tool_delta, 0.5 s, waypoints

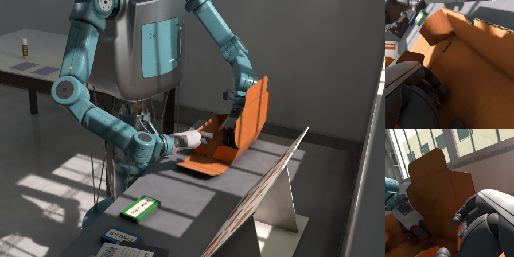R 48 675 1369, 33 43 84, 93 -30 -22, 25, tips 17 19 106, 16 75 107, 6 43 74. L 178 763 1504, 14 99 -5, 48 -3 88, 26, tips 16 -18 106, 16 -75 107, 7 -44 74. Base. Camera 763, 2 42 91, 100 -5 0

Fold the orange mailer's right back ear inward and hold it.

R510503516476528518501t500500500i500500500m500500500 L503501511497501500507t500500500i498485506m500500500 B500500500
